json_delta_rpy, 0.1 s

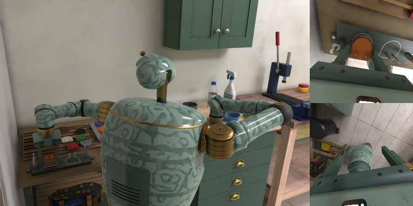R 432 -129 936, 0 0 -100, 0 -100 0, 110. L -57 480 916, 0 0 -100, 81 -58 0, 61. Base. Camera -772 -454 1564, 83 46 -33, 49 -87 2

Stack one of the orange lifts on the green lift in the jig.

{"left": {"grip": 0.57}}
